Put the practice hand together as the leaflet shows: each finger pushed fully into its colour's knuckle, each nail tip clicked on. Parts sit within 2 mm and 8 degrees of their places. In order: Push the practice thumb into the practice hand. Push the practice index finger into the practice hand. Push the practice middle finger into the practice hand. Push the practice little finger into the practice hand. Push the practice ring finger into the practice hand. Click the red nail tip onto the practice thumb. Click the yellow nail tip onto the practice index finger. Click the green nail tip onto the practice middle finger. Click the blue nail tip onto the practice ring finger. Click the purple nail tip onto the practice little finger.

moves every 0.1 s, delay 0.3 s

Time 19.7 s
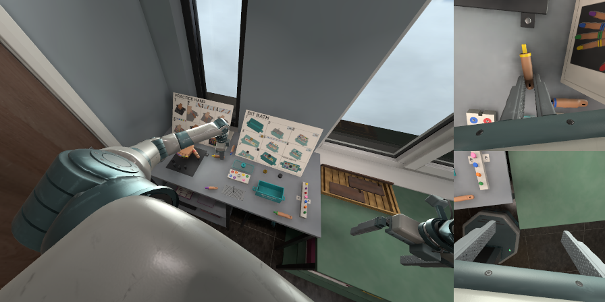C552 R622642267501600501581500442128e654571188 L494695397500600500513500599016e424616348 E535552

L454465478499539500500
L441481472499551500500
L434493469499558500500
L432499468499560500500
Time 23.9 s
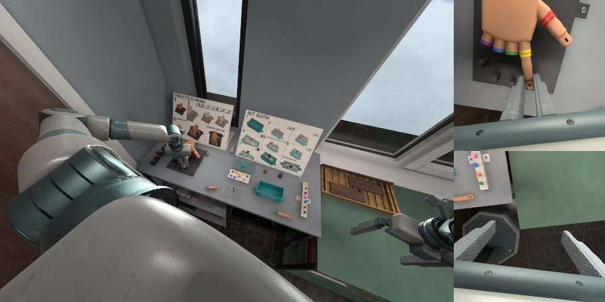C552 R623642267501600501581500442128e655571188 L438690377500600501600500496017e376577340 E535552

L500497498
L500487498
L501475499
L508463496500501500500
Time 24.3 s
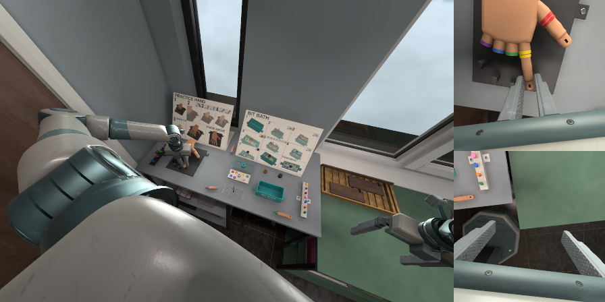C552 R622642267501600501581500442128e655571188 L438690377500600501600500496021e376576340 E535552

L519459489500503500509
L537468479500507500500
L553483471500513500500e517529508
L565494466500519500500
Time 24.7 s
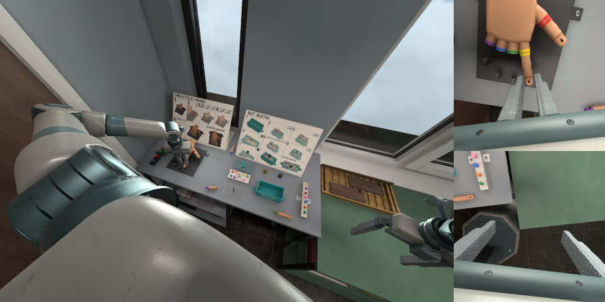C552 R623642267501600501581500442128e655571188 L440681376500600502600500496021e375570341 E535552

L569498465500525500500
L569499464499529500500
L569499464499531500500
L569499464499532500500
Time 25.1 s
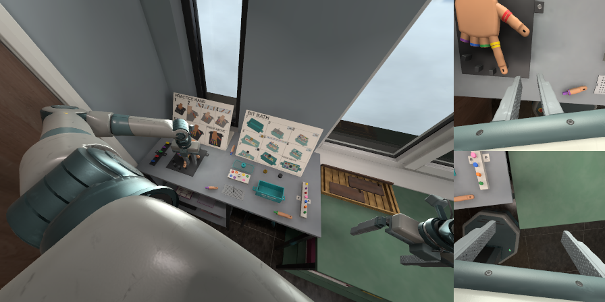C552 R623642267501600501581500442128e655571189 L456675368500600502598500482030e379578343 E535552

L569499464500532500500
L568499464500532500500
L568499464500532500500
L568499465500532500500
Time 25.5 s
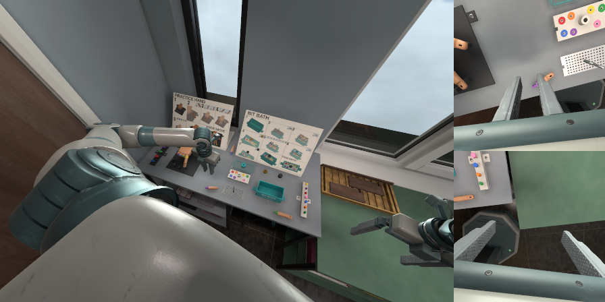C552 R622642267501600500581500442128e655571188 L483675354501600501582500443030e401602348 E535552

L568499464500532500500e576525510
L568499465500532500500
L568499464500532500500
L568499465500532500500
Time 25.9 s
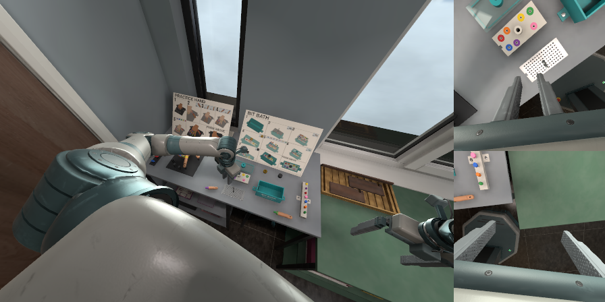C552 R622642267501600500581500442128e655571188 L505675342501600501558500419030e420612351 E535552

L567499464500532500500
L567499465500532500500
L567499464500531500500
L568499465500527499500
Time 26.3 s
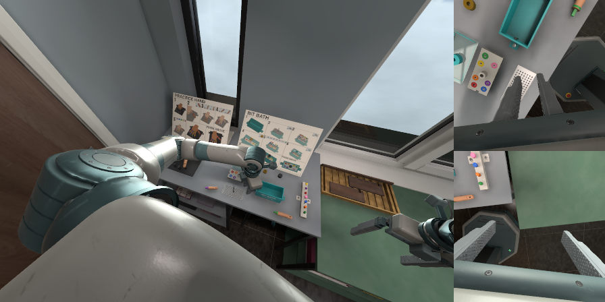C552 R622642267501600501581500442128e654571188 L532675328500600500517500401030e455619352 E535552

L567498465500523499500
L565499466500516499500
L561501467500511499500
L550510474
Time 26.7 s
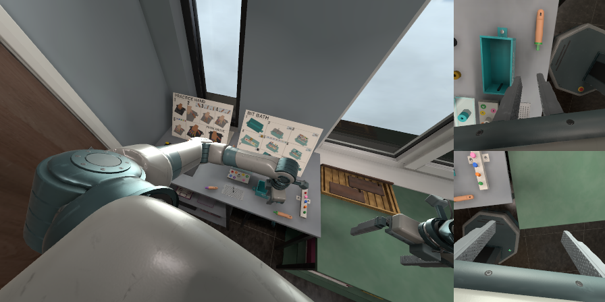C552 R622642267501600501581500442128e654571188 L553675317499600501483500401030e476619349 E535552

L535520481500502499500
L518524490
L507522496
L500514500
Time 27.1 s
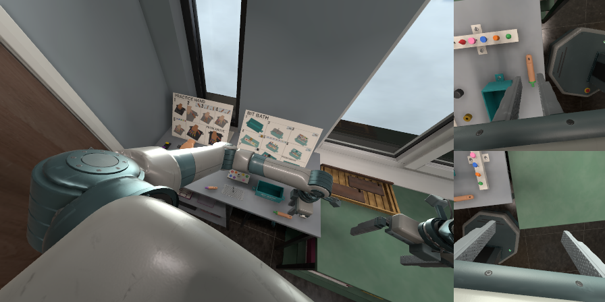C552 R622642267501600501581500442128e654571189 L577677305499600500467500406030e501618338 E535552

hold
hold
hold
hold
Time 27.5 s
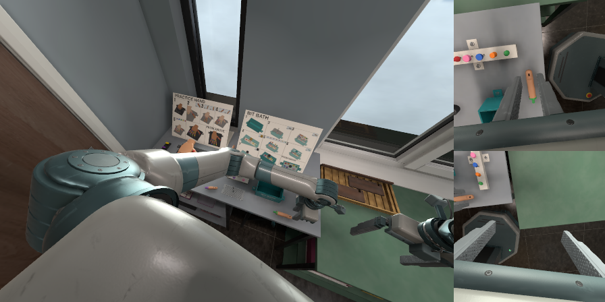C552 R622642267501600501581500442128e654571189 L581684303500600500467500406030e502619335 E535552

hold
L498499500
L497499500
hold
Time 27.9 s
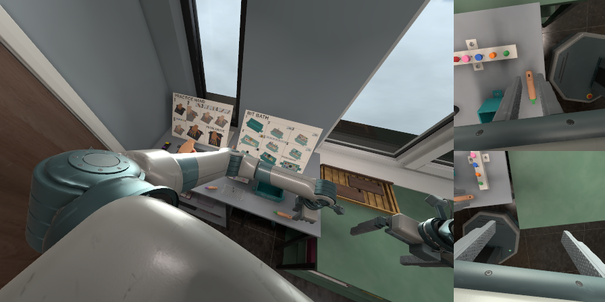C552 R622642267500600501581500442128e654571189 L581684303500600500467500405030e502619335 E535552

hold
hold
L498510501
L498522502
L498531502
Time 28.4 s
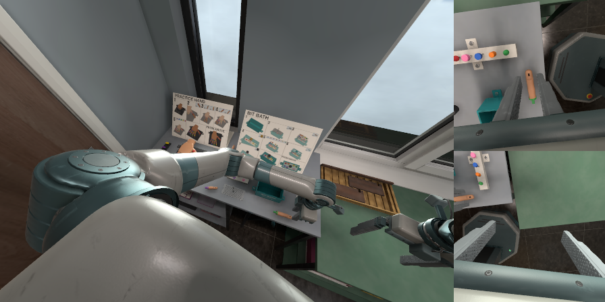C552 R622642267501600501581500442128e654571189 L580684303500600500467500405030e501620335 E535552

L498531501
L498526500
L499520500
L499511500
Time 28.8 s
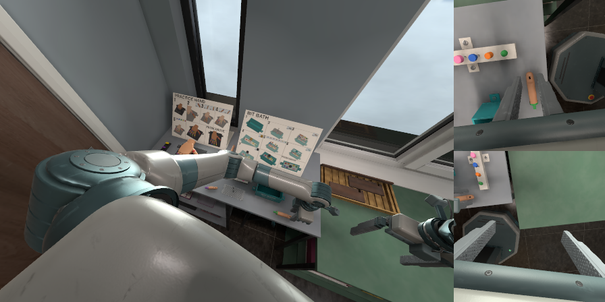C552 R622642267501600501581500442128e654571189 L580694304500600500467500405030e500622333 E535552

hold
hold
hold
L499499499500500500470
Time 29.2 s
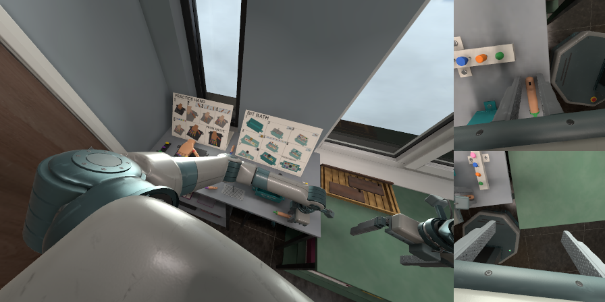C552 R622642267501600501581500442128e654571189 L580699304500600500467500405030e500624331 E535552

hold
hold
hold
L498497500
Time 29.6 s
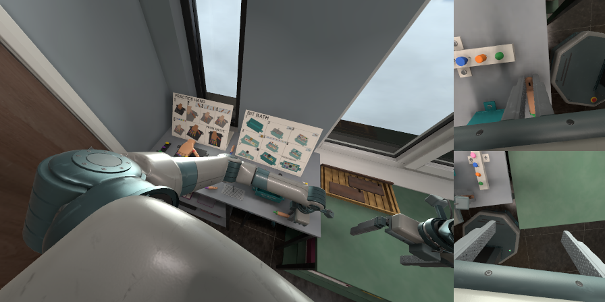C552 R622642267501600501581500442128e654571189 L580699304500600500467500405014e500624331 E535552

L498487500e502494506
L499474500e503490510
L499458500e506486513
L496449501e505484515
L483448507500502500500
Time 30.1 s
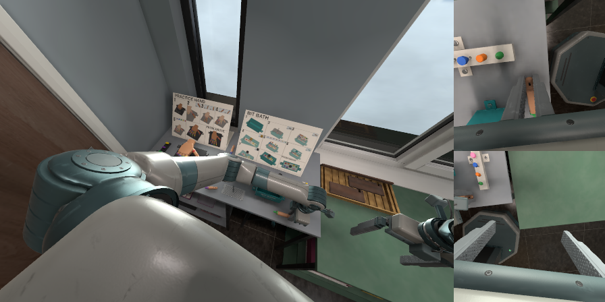C552 R622642267500600501581500442128e654571189 L580695304500600501467501405014e500622333 E535552

L466454513500505500500
L448470521499509501500
L436486526499512501500
L430497528499517501500
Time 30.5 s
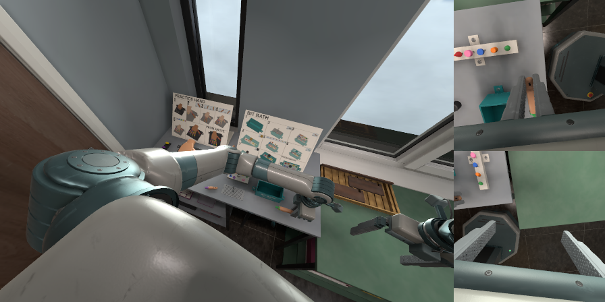C552 R622642267500600501581500442128e654571189 L577680305501600501466501406014e500618338 E535552

L429500528500520501500
L429500528500523501500
L429500528500523501500
L429499528500523501500
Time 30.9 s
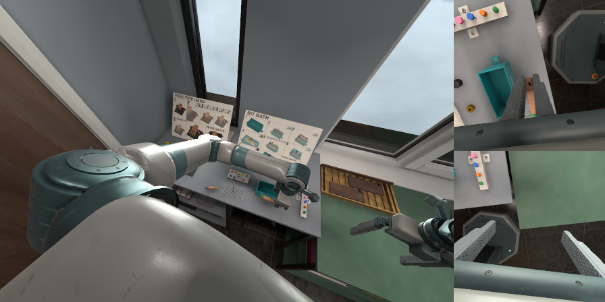C552 R622642267500600501581500442128e654571188 L556674314501600500451501413014e482616350 E535552

L429500528500523501500
L429499528500524501500
L429500528500524501500
L430499528500523501500
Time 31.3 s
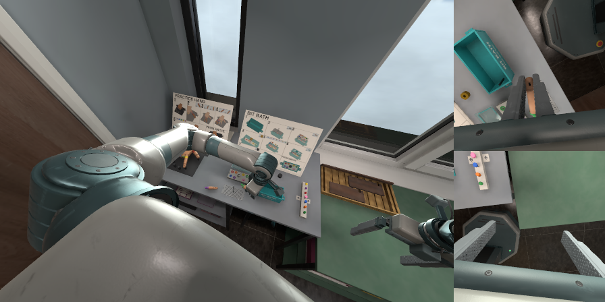C552 R622642267500600501581500442128e654571188 L528675326501600501426501433014e451607361 E535552

L430499528499523500500
L430499528499523500500
L430499528500523500500
L430500528500523500500
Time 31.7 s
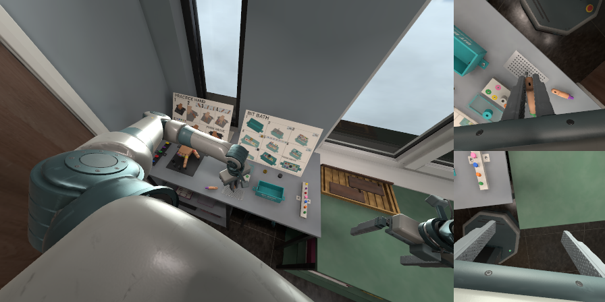C552 R622642267500600501581500442128e654571188 L507675335500600501411500454014e431598364 E535552

L430500528500523501500
L431499528500524500500
L431499527500523500500
L431499527500522500500
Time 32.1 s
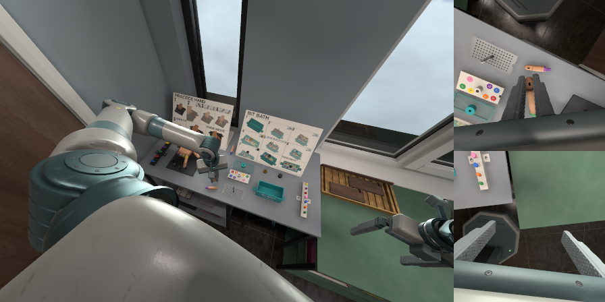C552 R622642267501600501581500442128e655571188 L482675345500600500402500481014e405583361 E535552

L431499528501520500500
L432499527501517500500
L435499526501513500500
L443499523500508500500
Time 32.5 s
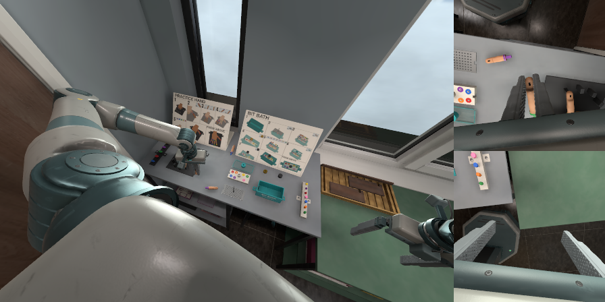C552 R622642267501600501581500442128e655571188 L458675356500600500400500509014e385568352 E535552

L453499519500504501500
L465499514500502501500
L476498509
L486498505
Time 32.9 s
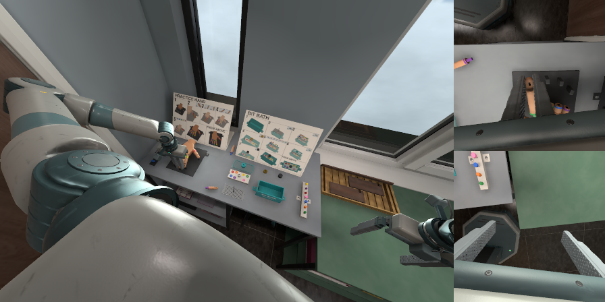C552 R623642267501600501581500442128e655571188 L436675365501600500403501524014e373556343 E535552

L494499501501500500500
hold
hold
hold
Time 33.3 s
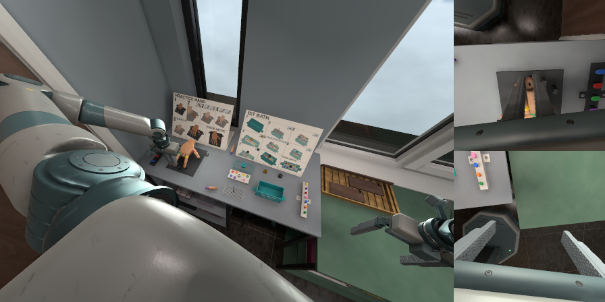C552 R623642267501600501581500442128e655571188 L427675369500600500403500525014e370552339 E535552

hold
hold
L501499499
L502499498
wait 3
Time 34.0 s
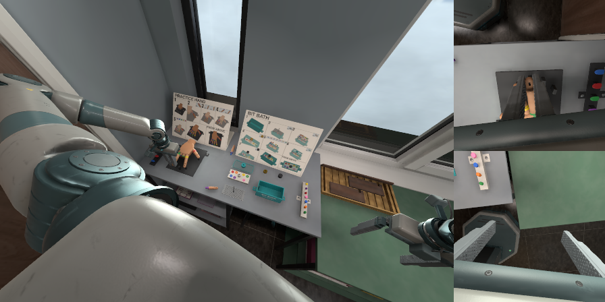C552 R623642267501600501581500442128e655571188 L427675369500600500403500525014e370552339 E535552

L500508499500501499500
L500518499500501498500
L500528499
L500531500
L500527500
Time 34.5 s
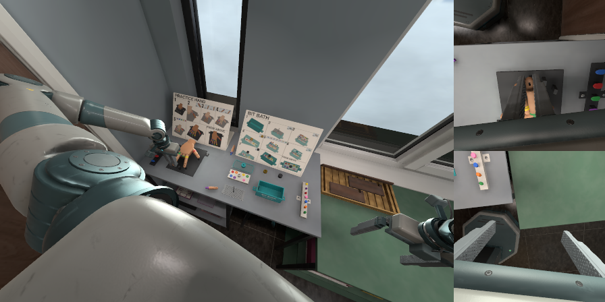C552 R623642267501600501581500442128e655571188 L427675369500600500403500525014e370552339 E535552

L500521500
L500512501
L501507502
L501502503
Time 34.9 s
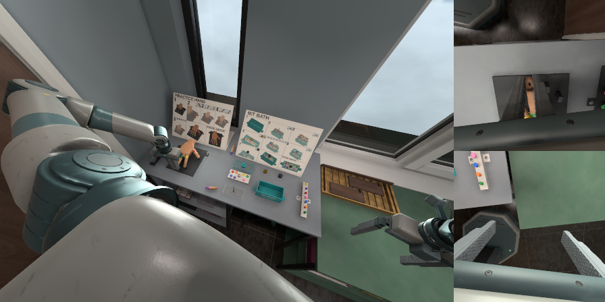C552 R623642267501600501581500442128e655571188 L428686369502600500403502526014e373558342 E535552

L502501505
L502500507
L502499508
L502499507
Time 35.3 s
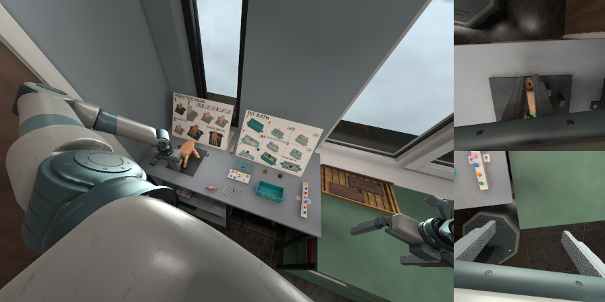C552 R623642267501600501581500442128e655571188 L428690370502600500403501526014e375560344 E535552

L502499506
L502499505
hold
hold
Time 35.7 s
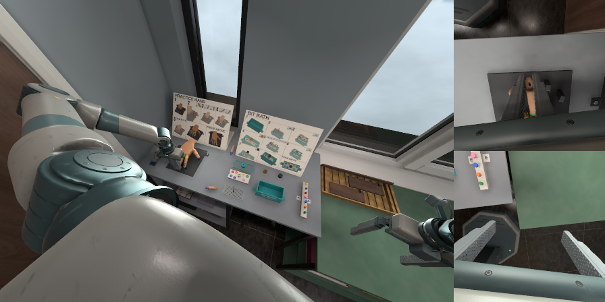C552 R623642267501600501581500442128e655571188 L428690373502600500403501526014e376561344 E535552

L500499501
hold
hold
L500499500
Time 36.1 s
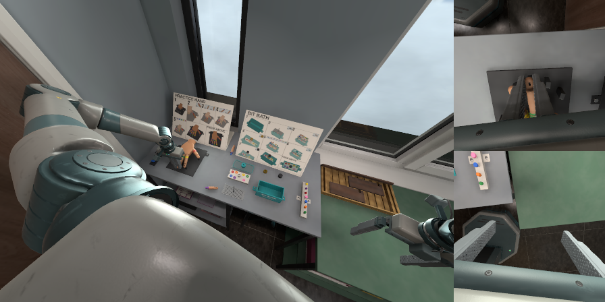C552 R623642267501600501581500442128e655571188 L429690374501600500403501526014e376561345 E535552

L500499500501500500509
hold
L500499499500500500510
L500499499500500500504
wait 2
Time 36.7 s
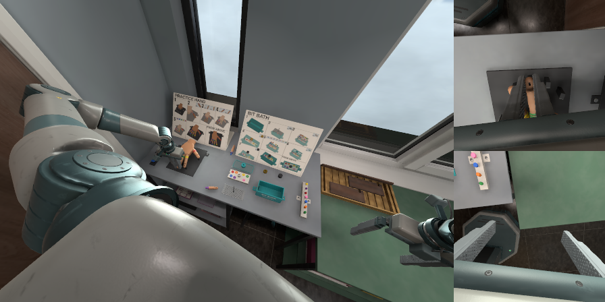C552 R623642267501600501581500442128e655571188 L429690374501600500403501526024e376561345 E535552

L500497499
L500487499
L500475499
L500461499
L501453499
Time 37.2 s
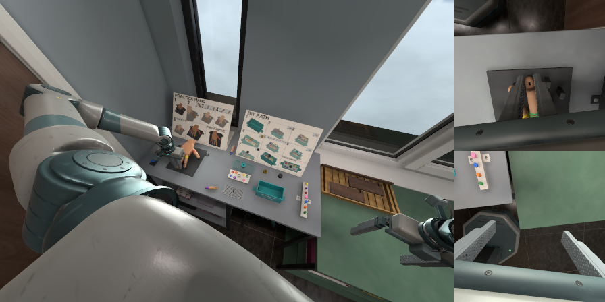C552 R622642267501600501581500442128e655571188 L429690374501600500403501526019e376561345 E535552

L500454498
L500461499
L499477498
L500489499
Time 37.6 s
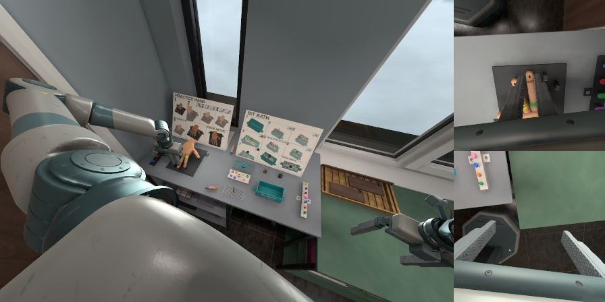C552 R622642267501600500581500442128e655571188 L429678374501600501403501526019e372555342 E535552

hold
hold
hold
B500501499
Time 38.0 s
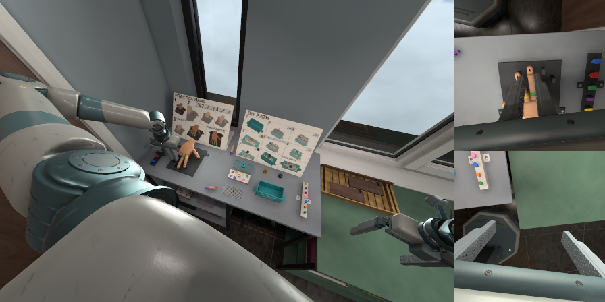C552 R623642267501600501581500442128e655571189 L429668374501600501403501526019e369550339 E535552

B502506489
B504513475
B506518466
B505516471
